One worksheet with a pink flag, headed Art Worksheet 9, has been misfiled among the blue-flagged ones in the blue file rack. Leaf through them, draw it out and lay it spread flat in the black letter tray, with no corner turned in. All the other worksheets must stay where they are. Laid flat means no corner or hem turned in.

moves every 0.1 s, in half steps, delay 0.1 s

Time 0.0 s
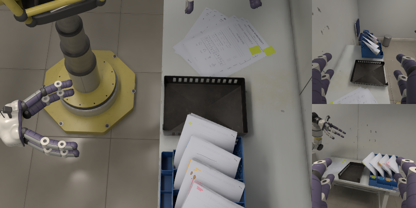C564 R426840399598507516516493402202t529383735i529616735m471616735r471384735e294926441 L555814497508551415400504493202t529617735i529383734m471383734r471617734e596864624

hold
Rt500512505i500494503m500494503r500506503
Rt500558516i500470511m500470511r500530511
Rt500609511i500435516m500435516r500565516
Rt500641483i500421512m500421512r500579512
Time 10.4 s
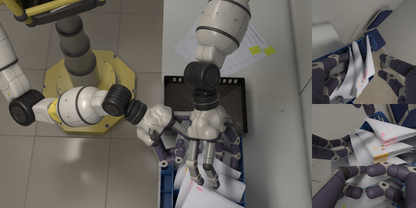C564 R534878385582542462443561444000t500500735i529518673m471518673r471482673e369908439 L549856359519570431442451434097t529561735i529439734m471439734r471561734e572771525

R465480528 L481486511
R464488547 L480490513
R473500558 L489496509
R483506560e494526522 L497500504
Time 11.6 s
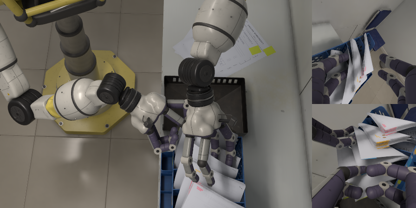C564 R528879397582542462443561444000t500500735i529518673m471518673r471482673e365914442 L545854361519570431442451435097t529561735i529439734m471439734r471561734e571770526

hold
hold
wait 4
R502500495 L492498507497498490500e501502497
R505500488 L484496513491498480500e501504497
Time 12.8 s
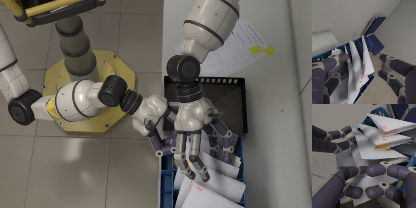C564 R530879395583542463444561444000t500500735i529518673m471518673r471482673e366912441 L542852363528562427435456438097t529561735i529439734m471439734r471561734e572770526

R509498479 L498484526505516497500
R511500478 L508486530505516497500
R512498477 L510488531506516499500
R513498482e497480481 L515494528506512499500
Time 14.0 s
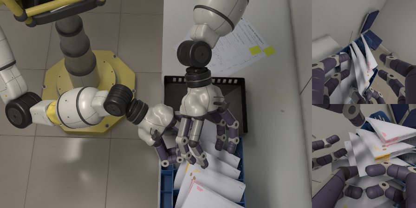C564 R535878385582542463443561444000t500500735i529518673m471518673r471482673e367905435 L544849372520563425423463448097t529561735i529439734m471439734r471561734e578769539

R500498500
hold
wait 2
R503500496 L512502489504492507500
R505500493 L526506477506484515500
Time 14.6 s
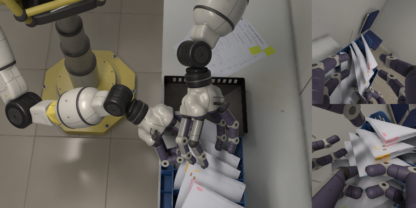C564 R535878385582542463443561444000t500500735i529518673m471518673r471482673e367904435 L544849372520563425423463448097t529561735i529439734m471439734r471561734e578769538

R504500491 L533510464508480518500e488510466
R503500494 L532514462508480518500
L526516460505480518500
R500500500 L517520461500484516500
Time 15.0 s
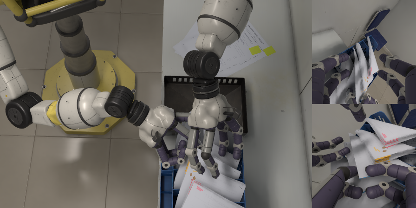C564 R536878384582542462443561444000t500500735i529518673m471518673r471482673e367904434 L551852366521571433437457436097t529561735i529439734m471439734r471561734e575770532

L506518465498490508500
L495514471
L487510477497500499500
R498500501 L486506487496502500500m500498500
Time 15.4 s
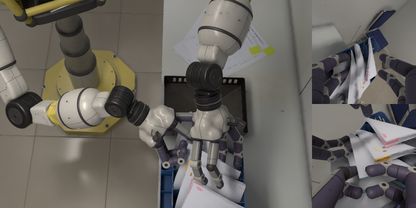C564 R536878384582542462443561444000t500500735i529518673m471518673r471482673e368904434 L552855359521572434443454432097t529561735i529439734m471440734r471561734e572772524

R487490505 L484498500494502501500
R470480512 L480492509494502501500e509502513
R459480529 L475490516496502500500e509498516
R457492551 L476492518e504494511
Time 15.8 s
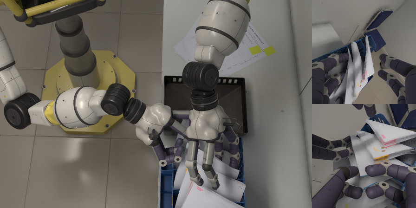C564 R533876385583542462444561444000t500500735i529518673m471518673r471482673e366904434 L548855358520570432443451434097t529561735i529439734m471438734r471561734e572773524

R465500565 L486496512
R475506566
R495514541 L500502500
R513522511
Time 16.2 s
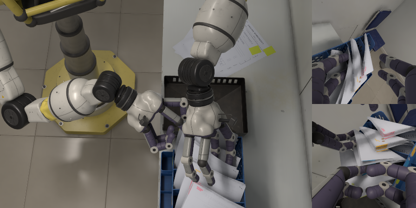C564 R525875398583541462444561444000t500500735i529518673m471518673r471482673e361910436 L545854361519570431443451434097t529561735i529439734m471438734r471561734e573772526

R518522495
R515518494
R508510498
hold
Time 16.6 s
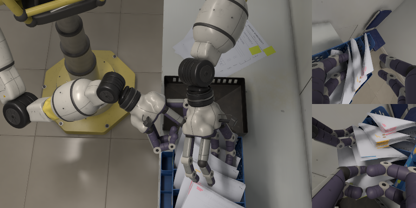C564 R528879398582542462443561444000t500500735i529518673m471518673r471482673e362911437 L545854361519570431443451434097t529561735i529439734m471438734r471561734e573772526

hold
hold
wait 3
R503498494 L492498507496500489500
R509498488 L483494511491500480500e490488499
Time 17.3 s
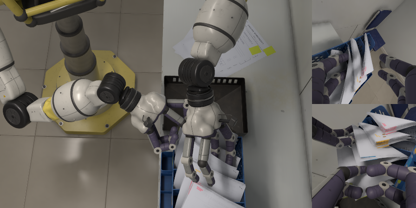C564 R528879398582542463443561444000t500500735i529518673m471518673r471482673e362911437 L545854361520570431442451434097t529561735i529439734m471438734r471561734e573772526

R512498484 L476492515490502474500e495492498
R514498481 L480492518492504477500e498494501
R515498478 L486490517498510483500e505492513
R513498479 L491486521502516492500
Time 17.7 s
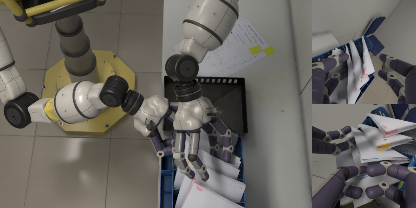C564 R531879394582543463443561444000t500500735i529518673m471518673r471482673e364909436 L542852364529561426433457439097t529561735i529439734m471438734r471561734e572770526

R516496480 L498484526505516497500
R515496478 L506484531506514499500
R515498478 L509488529506514499500
R514498476e512492500 L515494528505514497500
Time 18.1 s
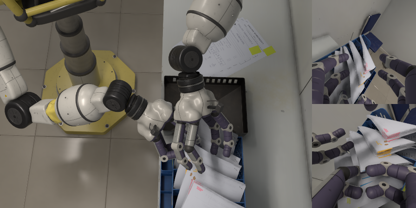C564 R534878389582543463443561444000t500500735i529518673m471518673r471482673e366905435 L541849370523562425425462445097t529561735i529439734m471438734r471561734e575768533

R516498480 L519502517
R514498481 L517506506
R508498486 L509506500
hold
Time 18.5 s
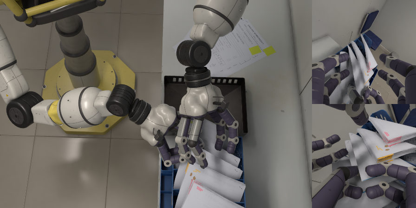C564 R538878385582543463443561444000t500500735i529518673m471518673r471482673e368903434 L544849372520563425422464449097t529561735i529439734m471438734r471561734e578769538

R500500500
hold
hold
hold
R502502495
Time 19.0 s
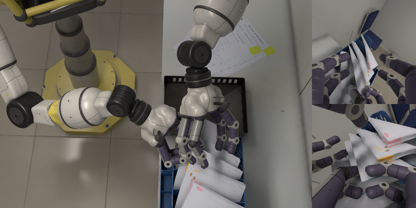C564 R538878385582542463443561444000t500500735i529518673m471518673r471482673e369903434 L544849372520563425422464448097t529561735i529439734m471438734r471561734e578769538

R502502487
R501504486t499501500
R500504488
R501502493
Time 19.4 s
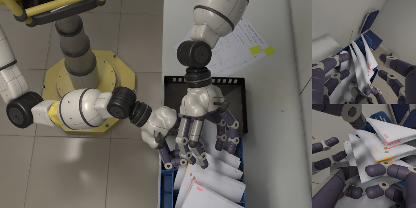C564 R538878383582542463443561444000t500500735i529518673m471518673r471482673e369902434 L544849372520563425422464448097t529561735i529439734m471438734r471561734e578769538

hold
hold
Rt501500500
L504498498501498502500
Rt501499500 L517496486500488504500
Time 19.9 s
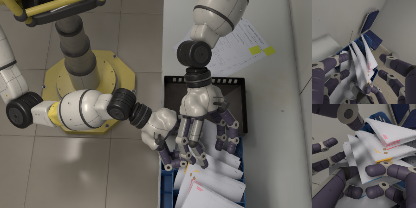C564 R538878382582542463443561444000t500501735i529518673m471518673r471482673e369902434 L544849373520563425422464448097t529561735i529439734m471438734r471561734e578769538

L533494473502474508500
L544496464503466510500
L544498460502464512500e467502445
L540504460500464512500e479526441
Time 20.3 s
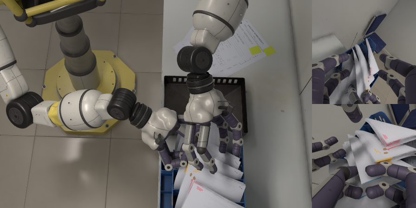C564 R538879382582542462443561444000t500500735i529518673m471518673r471482673e369902434 L550849368527566430433460437097t529561735i529439734m471438734r471561734e574768533

L530512458501466511500e496564436
L517518461498478505500e509584442
L505522463498490501500e513584454
L495522471e510566469
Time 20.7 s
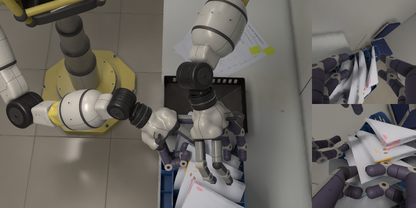C564 R538879382582542462443561444000t500500735i529518673m471518673r471482673e369902434 L557850360536570438452457423097t529561735i529439734m471438734r471561734e573778520

L488518475495502498500e507546480
L484514484495506498500e509528495
Rt499500500 L481508495496510500500e508506507
R489492504 L474502507497514504500e511484524
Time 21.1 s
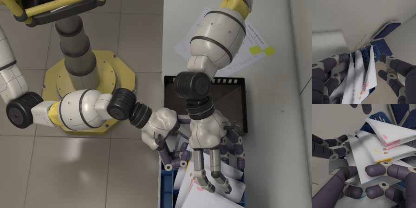C564 R538879382582542462443561444000t500500735i529518673m471518673r471482673e369902434 L555854355536569437452456424097t529561735i529439734m471438734r471561734e574788515

R473482508 L469500519498518508500e513472536
R459480525t500501500 L465496528499520510500e515466544
R453486547 L466494533500520509500e521478546
R455494568 L472494524502516508500e517492532
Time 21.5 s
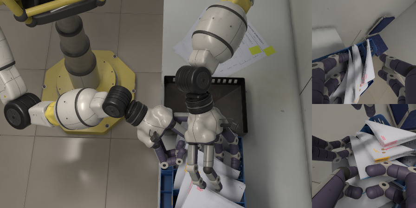C564 R533876384583542462444561444000t500500735i529518673m471518673r471482673e366904433 L549855358526569432446452431097t529561735i529439734m471438734r471561734e576784521

R465500581
R487510560
R511514519
R524516494
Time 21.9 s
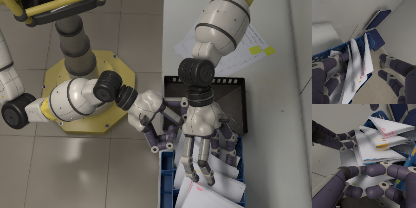C564 R526875398583541462444561444000t500501735i529518673m471518673r471482673e361910436 L545854361519570431442451434097t529561735i529439734m471438734r471561734e578783525

R523514487 L500500500500500500500
R517508493
R511506499
hold
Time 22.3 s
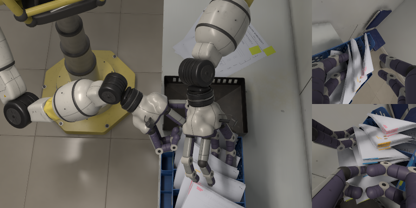C564 R530878396582542462443561444000t500501735i529518673m471518673r471482673e364909437 L545854361519570431443451434097t529561735i529439734m471438734r471561734e578782525

R502502499
hold
hold
hold
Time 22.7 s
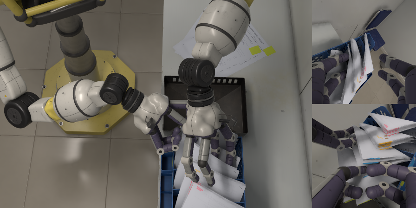C564 R531878396582542463443561444000t500501735i529518673m471518673r471482673e364909437 L545854361519570431442451434097t529561735i529439734m471438734r471561734e578782525

hold
hold
R503500494 L492498507496498489500
R507500487e505498502 L483496511491498480500
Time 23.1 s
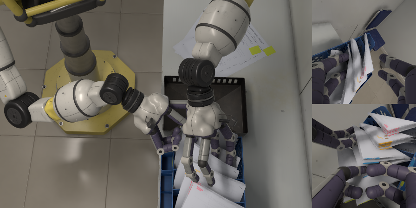C564 R531878396582542463443561444000t500501735i529518673m471518673r471482673e364909437 L545854361519570431443451434097t529561735i529439734m471438734r471561734e578783525

R508500482e506496499 L476492515488502475500
R511500478e505494497 L480490518492506477500
R512500475 L486490519498512485500
R512498475 L491486521504514491500
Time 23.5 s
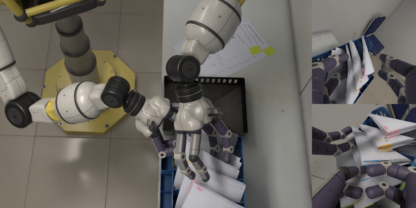C564 R533879393582542463443561444000t500501735i529518673m471518673r471482673e365908436 L542852364528561426434456439097t529561735i529439734m471438734r471561734e577779526

R512500475 L499484528507516496500
R512502475 L505484529506514499500
R511500474 L513490532506514499500
R512498475 L515496528504514500500
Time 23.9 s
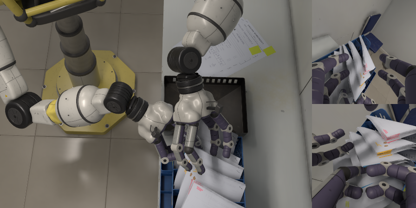C564 R535879387582543463443561444000t500501735i529518673m471518673r471482673e367905435 L541849369524562425426462445097t529561735i529439734m471438734r471561734e579777532

R512500473 L519500517
R512500477 L517506506
R506500485 L508506498502500499500
R502500495t501499500
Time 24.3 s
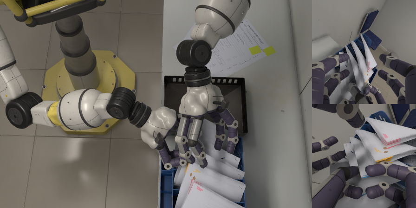C564 R538879382582543463443561444000t500501735i529518673m471518673r471482673e368902433 L544849373519563425423463449097t529561735i529439734m471438734r471561734e583778538

L500498500
R500500500
hold
hold
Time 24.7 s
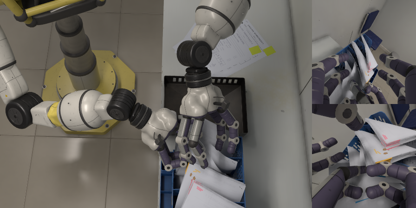C564 R538879382582542463443561444000t501500734i529518673m471518673r471482673e368902433 L544849372520564425422464449097t529561735i529439734m471438734r471561734e583778538

hold
hold
R495504503t499500500
R489506504
R486508503
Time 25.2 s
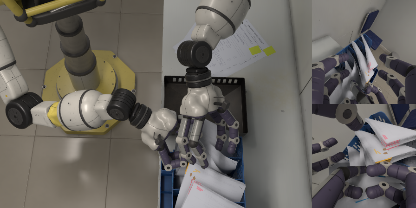C564 R538879382582542463443561444000t500500735i529518673m471518673r471482673e368902433 L544849372520564425422464449097t529561735i529439734m471438734r471561734e583778538

R486510503
R486510503
R486506503
R487498501
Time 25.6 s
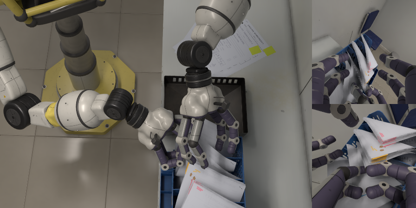C564 R535881383582542462443561444000t500500734i529518673m471518673r471482673e365904433 L544849372520564425422464449097t529561735i529439734m471438734r471561734e583778538

R490494499
R491492496
R491490496
hold
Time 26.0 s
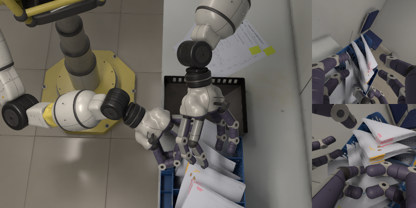C564 R532880382582542462443561444000t500500734i529518673m471518673r471482673e363905433 L544849372520564425422464449097t529561735i529439734m471438734r471561734e583778538

hold
hold
L489514501505498504500e495504487
R499500498 L478528501511496508500e487502473
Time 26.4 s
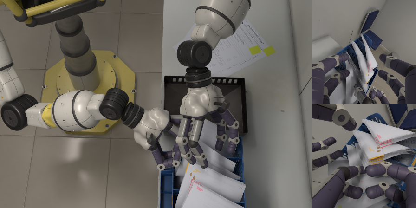C564 R531879382582542463443561444000t500500734i529518673m471518673r471482673e363904432 L544849372520564425422464448097t529561735i529439734m471438734r471561734e583778538

R499500498 L472540495516494509500e480500461
Re503504505 L475542488516494509500
L474544482515494510500
L477542479512496509500
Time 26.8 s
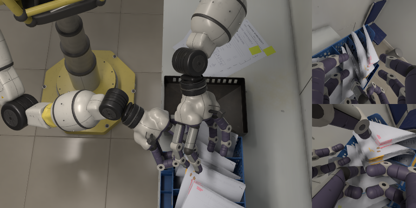C564 R531879382582542463443561444000t500500734i529518673m471518673r471482673e363905433 L539858372518573434427464441097t529561735i529439734m471438734r471561734e579778531

L477534474
L480524477
L484520479500500500500
L488514482
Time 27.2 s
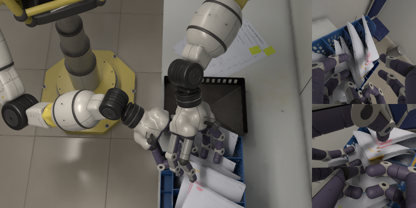C564 R531879382582542462443561444000t500500734i529518673m471518673r471482673e363905433 L534865367516576437429465439097t529561735i529439734m471438734r471561734e575779523

R491496500 L493506488
R481492503
R475492505
R475496505
